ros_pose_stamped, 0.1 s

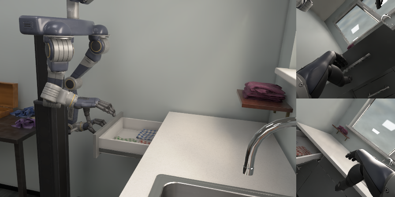R 299 -249 1054, 45 21 -87, 79 36 50, 96, tips 15 -10 124, 21 103 125, 4 104 125, -13 104 122, -28 102 103. L 113 184 805, 90 -2 -44, -44 1 -90, 39, tips 15 -20 125, 21 -74 125, 4 -74 125, -13 -74 122, -27 -76 109. Base. Camera 749 -1254 1442, -23 94 -25, 97 25 5
right_pose: {position: {x: 0.2992, y: -0.2489, z: 1.0535}, orientation: {x: 0.522, y: 0.813, z: 0.219, w: 0.136}}
right_gripper: {position: 0.0960}
right_thumb: {thumb_x: 0.0152, thumb_y: -0.0098, thumb_z: 0.1235}
right_index: {index_x: 0.0211, index_y: 0.1031, index_z: 0.1251}
right_middle: {middle_x: 0.0041, middle_y: 0.1039, middle_z: 0.1252}
right_ring: {ring_x: -0.0129, ring_y: 0.1043, ring_z: 0.1219}
right_little: {little_x: -0.0283, little_y: 0.1024, little_z: 0.1034}
left_pose: {position: {x: 0.1133, y: 0.1839, z: 0.8054}, orientation: {x: -0.592, y: 0.606, z: -0.380, w: 0.371}}
left_gripper: {position: 0.0391}
left_thumb: {thumb_x: 0.0154, thumb_y: -0.0200, thumb_z: 0.1245}
left_index: {index_x: 0.0209, index_y: -0.0738, index_z: 0.1252}
left_middle: {middle_x: 0.0040, middle_y: -0.0744, middle_z: 0.1254}
left_ring: {ring_x: -0.0126, ring_y: -0.0744, ring_z: 0.1217}
left_little: {little_x: -0.0274, little_y: -0.0760, little_z: 0.1090}
base: {forward: 0.0000, left: 0.0000, turn_left: 0.000}

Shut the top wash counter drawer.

right_pose: {position: {x: 0.2994, y: -0.2489, z: 1.0534}, orientation: {x: 0.522, y: 0.813, z: 0.220, w: 0.136}}
right_thumb: {thumb_x: 0.0154, thumb_y: -0.0098, thumb_z: 0.1236}
right_index: {index_x: 0.0211, index_y: 0.1031, index_z: 0.1255}
right_middle: {middle_x: 0.0041, middle_y: 0.1040, middle_z: 0.1251}
right_ring: {ring_x: -0.0128, ring_y: 0.1045, ring_z: 0.1219}
right_little: {little_x: -0.0279, little_y: 0.1027, little_z: 0.1035}
left_pose: {position: {x: 0.1131, y: 0.1839, z: 0.8054}, orientation: {x: -0.592, y: 0.607, z: -0.380, w: 0.371}}
left_gripper: {position: 0.0293}
left_thumb: {thumb_x: 0.0154, thumb_y: -0.0260, thumb_z: 0.1245}
left_index: {index_x: 0.0210, index_y: -0.0707, index_z: 0.1251}
left_middle: {middle_x: 0.0040, middle_y: -0.0694, middle_z: 0.1255}
left_ring: {ring_x: -0.0126, ring_y: -0.0694, ring_z: 0.1217}
left_little: {little_x: -0.0273, little_y: -0.0714, little_z: 0.1090}
